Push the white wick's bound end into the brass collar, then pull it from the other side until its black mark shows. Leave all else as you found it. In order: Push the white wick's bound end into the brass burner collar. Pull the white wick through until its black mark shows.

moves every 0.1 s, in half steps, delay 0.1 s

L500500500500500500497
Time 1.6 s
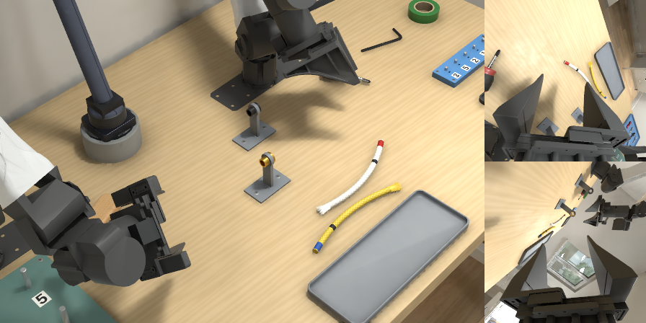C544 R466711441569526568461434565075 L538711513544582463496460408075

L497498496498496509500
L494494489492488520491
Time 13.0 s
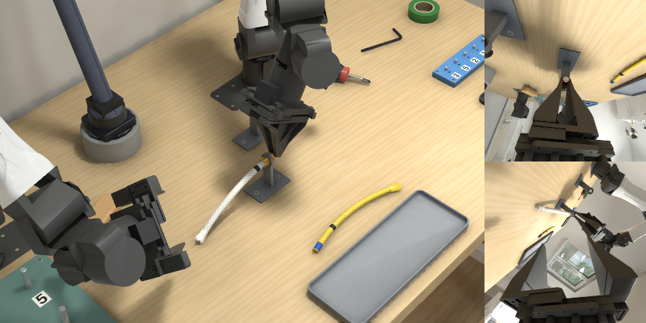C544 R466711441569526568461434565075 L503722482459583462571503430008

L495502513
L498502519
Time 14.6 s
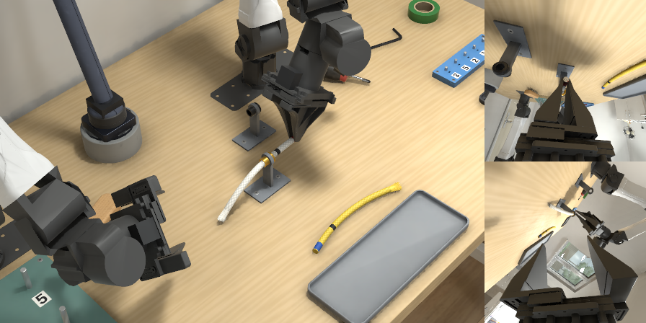C544 R466711441569526568461434565075 L511722490460583462572503430008

hold
hold
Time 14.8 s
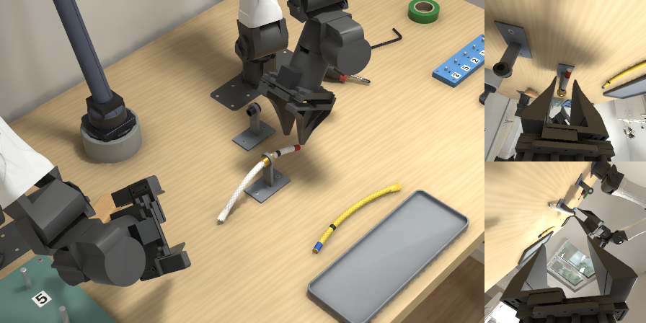C544 R466711441569526568461434565075 L512722490460583462572503430037

hold
L496484519501502504500
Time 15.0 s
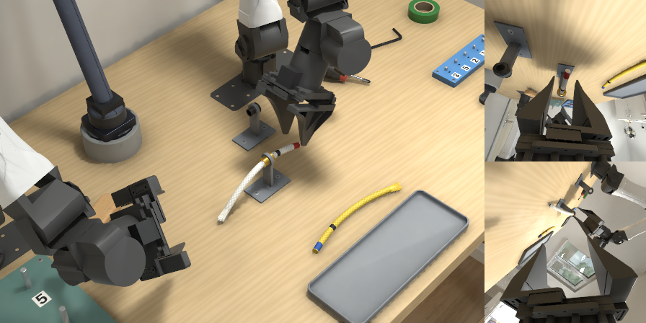C544 R466711441569526568461434565075 L512722490459583462571503430037

L503460534501506506500
L514428550501508506500
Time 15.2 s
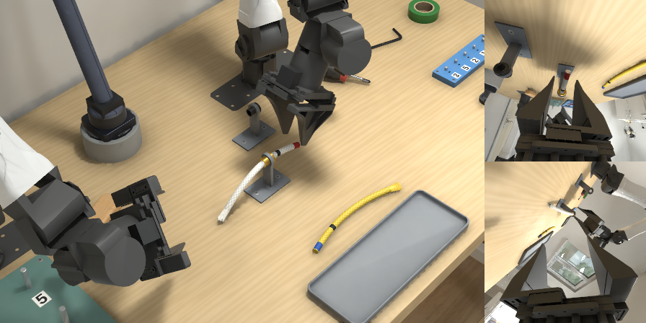C544 R466711441569526568461434565075 L512722490459583462571503430037

L528394558499506504500
L537380544494504501500
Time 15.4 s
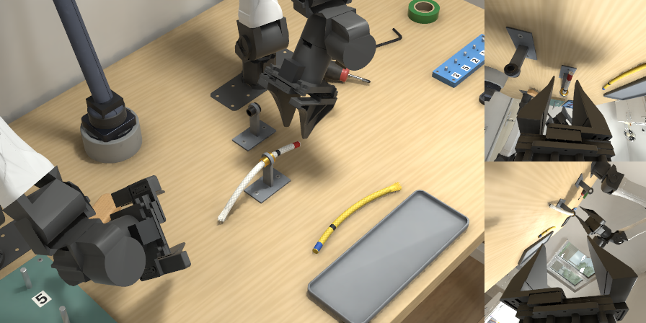C544 R466711441569526568461434565075 L513720494459583463572505430037

L538390529492502500500
L525420522494502501500
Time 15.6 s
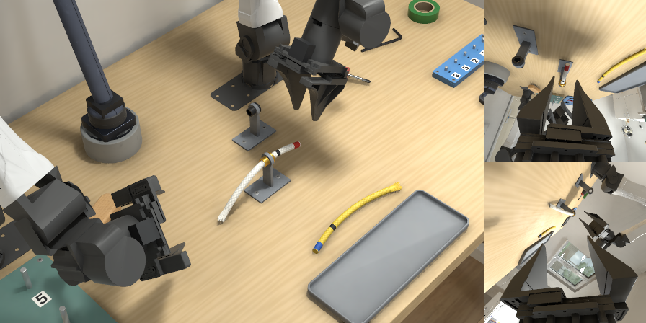C544 R466711441569526568461434565075 L518711495461583461572502431037

hold
L498476511
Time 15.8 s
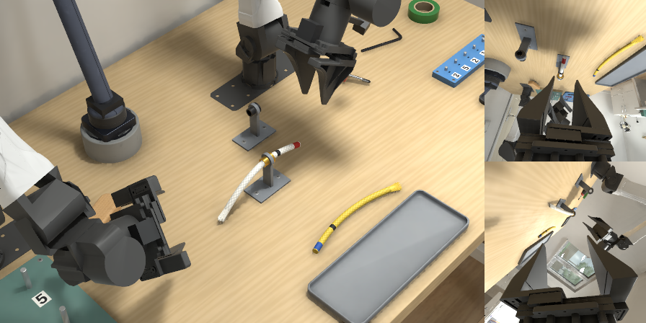C544 R466711441569526568461434565075 L520706497462583459573500431037

hold
hold
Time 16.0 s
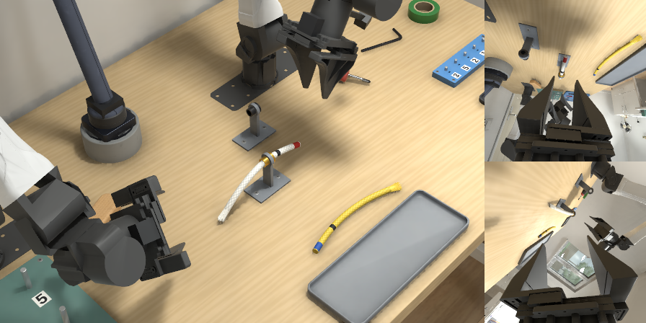C544 R466711441569526568461434565075 L520705498461583460572501431037

hold
hold
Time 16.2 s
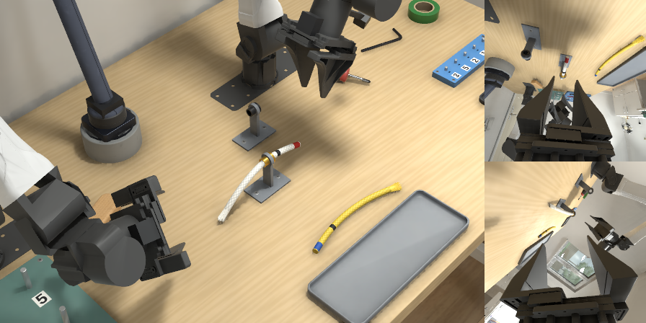C544 R466711441569526568461434565075 L520705498460583461572502431037

hold
hold
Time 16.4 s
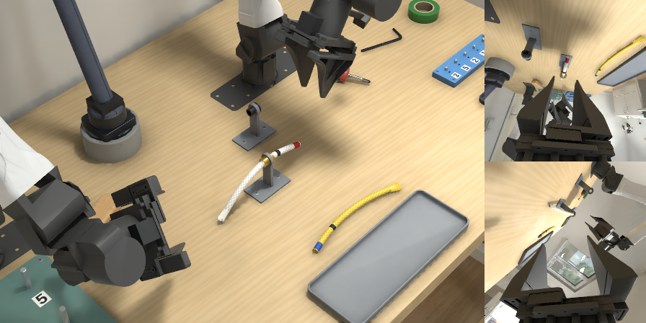C544 R466711441569526568461434565075 L520705498460583461572502430037

hold
hold
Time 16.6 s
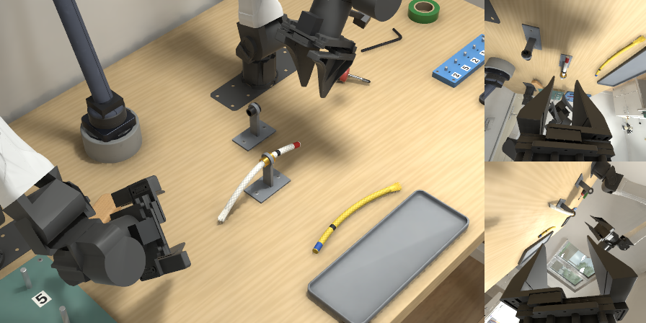C544 R466711441569526568461434565075 L520705498460583461572502430037

hold
hold
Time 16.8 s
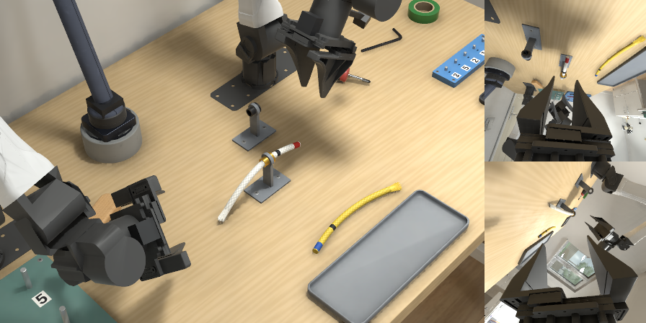C544 R466711441569526568461434565075 L520705498460583461572502430037

done
